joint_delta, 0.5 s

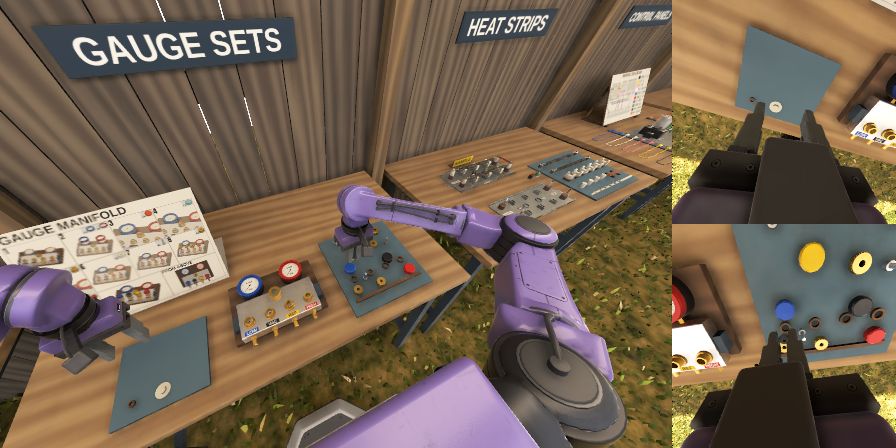R joints 73 59 103 112 -62 -113 86, 468 -234 97, 0 0 -100, 6 -100 0, 13. L joints 128 72 50 121 68 99 -155, 427 305 143, 0 0 -100, 19 -98 0, 50. Torso joints 784. Base. Camera 124 -32 644, 64 -28 -72, -40 -92 0

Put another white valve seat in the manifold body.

R546318447508512482702496 L501500500500500501499500 B500500500
